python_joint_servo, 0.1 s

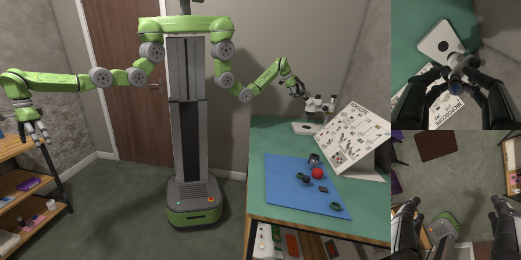R joints 58 44 40 17 147 121 -152, 431 -697 997, 15 2 -99, -58 -81 -11, 126, tips 18 -74 147, 18 74 147, -18 74 147, -18 -74 147. L joints 98 7 34 91 152 115 -16, 44 756 1032, 9 62 -78, -47 72 51, 20, tips 19 18 147, 18 -18 147, -18 -20 147, -18 20 147. Torso joints 739. Base. Camera 1193 -79 1348, -90 9 -42, 11 99 -3
right.servo_j([1.015, 0.773, 0.699, 0.290, 2.561, 2.105, -2.657])
right.gripper.move(0.126)
right.move_thumb(0.018, -0.074, 0.147)
right.move_index(0.018, 0.074, 0.147)
right.move_middle(-0.018, 0.074, 0.147)
right.move_ring(-0.018, -0.074, 0.147)
left.servo_j([1.718, 0.118, 0.585, 1.593, 2.659, 2.010, -0.277])
left.gripper.move(0.020)
left.move_thumb(0.019, 0.018, 0.147)
left.move_index(0.018, -0.018, 0.147)
left.move_middle(-0.018, -0.020, 0.147)
left.move_ring(-0.018, 0.020, 0.147)
torso.move(0.739)
base.move(0.000, 0.000, 0.000)

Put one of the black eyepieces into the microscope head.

right.servo_j([1.015, 0.774, 0.698, 0.290, 2.561, 2.104, -2.657])
left.servo_j([1.715, 0.122, 0.578, 1.588, 2.664, 1.998, -0.269])
left.move_middle(-0.018, 0.002, 0.138)
left.move_ring(-0.018, -0.001, 0.138)
